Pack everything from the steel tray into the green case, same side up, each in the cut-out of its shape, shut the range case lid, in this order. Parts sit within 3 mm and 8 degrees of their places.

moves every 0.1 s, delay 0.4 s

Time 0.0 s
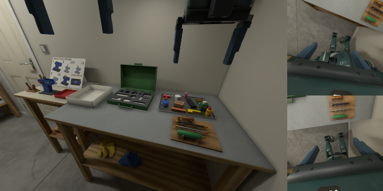C527 R536512316499600500599501483110e574478255 L470497303501600500599499484110e414478266 E510528

hold
R500498500 L500498500
R500493500e500493500 L500493500e500493500
R500485500e500484500 L500486500e499485500
R500479500e500479500 L500479500e500479500
R500474500e499479501 L500474500e502478500
R500474500e499479501 L500474500e502478500
R500478500e499479500 L500478500e500479500
R500480500e500479500 L500480500e500479500
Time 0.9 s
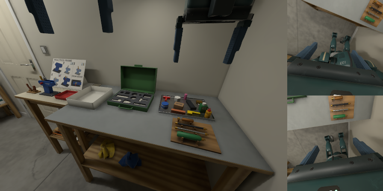C527 R536512316499600500599501483110e573479255 L470497303501600500599499484110e415479266 E510528

R500479500e500479500 L500479500e501478499
R500479500e500479500 L500478500e500478500
R500479500e500479500 L500479500e500479500
R500480500e500479500 L500480500e500480501
R500480500e500479500 L500480500e499480501
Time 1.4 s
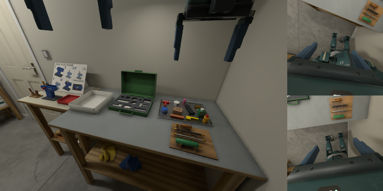C527 R536510316499600500599501483110e573478255 L470496303501600500599499484110e415478266 E510528

R500480500e500479500 L500481500e499479501
R500483500e502479499 L500484500e497480500
R500490500e502484499 L500490500e497485499
R500497500
hold
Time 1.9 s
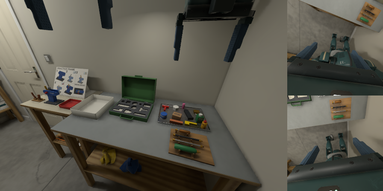C527 R536511316499600500599501483110e573478255 L470496303501600500599499484110e415478266 E510528

hold
hold
hold
B501500502
B504501509
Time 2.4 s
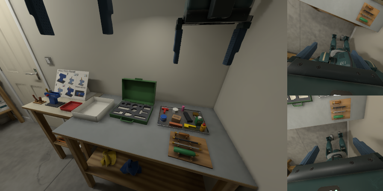C527 R536512316499600500599501483110e574478255 L470498303501600500599499484110e414478266 E510528

B508502519
B512503530
B517504541
B521504550
B525505559
B527507566
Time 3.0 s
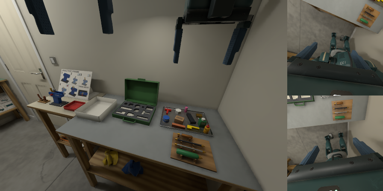C527 R536512316499600500599501483110e573478255 L470497303501600500599500484110e414478266 E510528

B529508571
B531508576
B533508580
B533509581
B533509582
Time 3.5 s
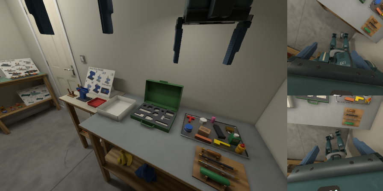C527 R536512316499600499599501483110e573478255 L470498303501600500599499484110e414478266 E510528

B533509581
B532508578
B531508574
B528507568
B525506560
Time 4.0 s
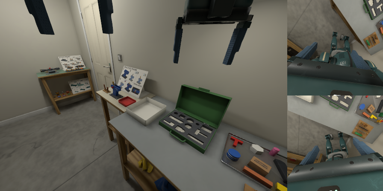C527 R536512316499600499599501483110e574478255 L470498303501600500599499484110e414478266 E510528

B521505552
B518504543
B514503534
B509502523
B504501512
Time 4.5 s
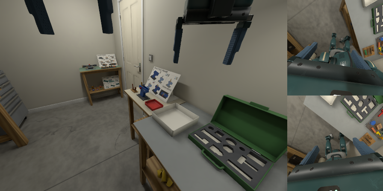C528 R536512316499600499599501483110e574478254 L470498303501600500599499484110e414478266 E510528

hold
hold
hold
hold
hold
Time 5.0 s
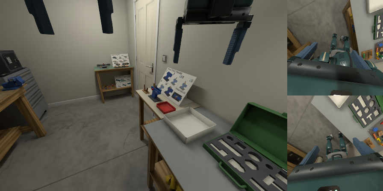C527 R536512316499600499599501483110e574478255 L470497303501600500599499484110e414478266 E510528

hold
hold
E492502
E470506
E438511
E404517
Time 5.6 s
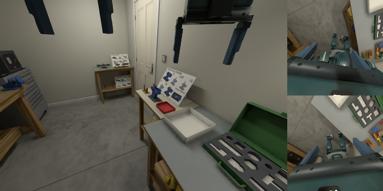C527 R536512316499600500599501483110e574478255 L470497303501600500599499484110e414478266 E510528

E375523
E356527
E348528
E352527
E366525
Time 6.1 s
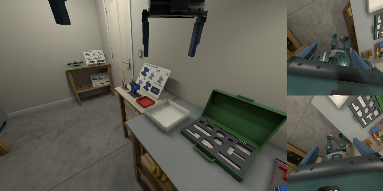C531 R504511323499600499599501517110e560476278 L446496289501600500598499518110e406477235 E490531

E392520
E427514
hold
hold
hold
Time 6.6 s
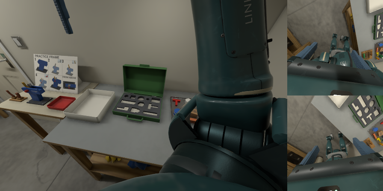C538 R441508305500600499565501576110e513473306 L419493242500600501565499576110e422474175 E451539

hold
hold
hold
hold
R501502501
R504507504501501500500e504503509
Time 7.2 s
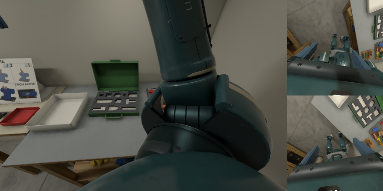C540 R427507293500600499550501587110e498472307 L417492227500600501549499587110e433473162 E440541

R510517510501503500500e509507523
R516527515500504500500e515511534
R522535520500506500500e520516539
R525541522500507500500e523519540
R525542523500507500500e523522539
R525543523500506500500e523525537
R525543524500506500500
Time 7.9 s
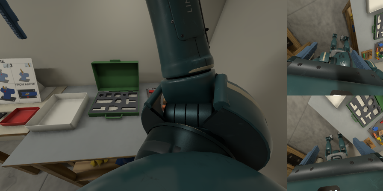C540 R432516298500600500554500584110e504477320 L417492227500600501549499587110e433473162 E440541

R526544524499507500500e524530532
R526543523500507500500e524531529
R525543523500507500500
R525543523500507500500e525535523
R525542523500507500500e526537521
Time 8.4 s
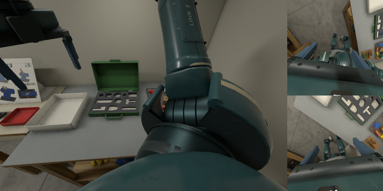C540 R446538310500600500564500577110e516490339 L417492227500600501549499587110e433473162 E440541

R526542524500507499500
R526540525500507499500e530540515
R529535527500508500500e535544511
R533527530500509500500e540547506
R536519534500510500500e543546499
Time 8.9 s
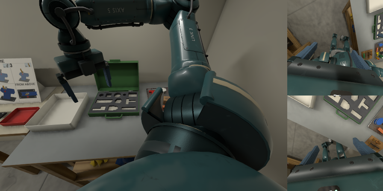C540 R459561322499600500573501568110e530508350 L417492227500600501549499587110e433473162 E440541

R538512536501510500500
R540507538501511500500
R540502538501511500500
R540500539500511499500
R541499539500511499500
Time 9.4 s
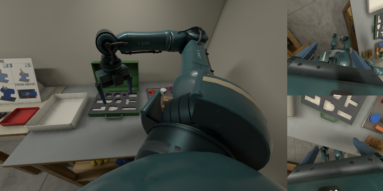C540 R476577338500600499583501555110e551533352 L417492227500600501549499587110e433473162 E440541

R541499538500511499500e525519482
R540499538501511500500e522509483
R539499538501511500500e519500485
R540499539500511500500e516497487
R540499539500511499500e514491489
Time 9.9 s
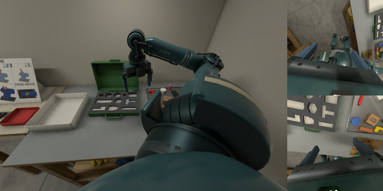C540 R498578357500600499593501538110e568550343 L417492227500600501549499587110e433473162 E440541

R539499538501510500500e514488489
R535499535501509500500e509487493
R530500530500508500500e506486496
R519500520500505500500e503489498
R509500510501503500500e501493500
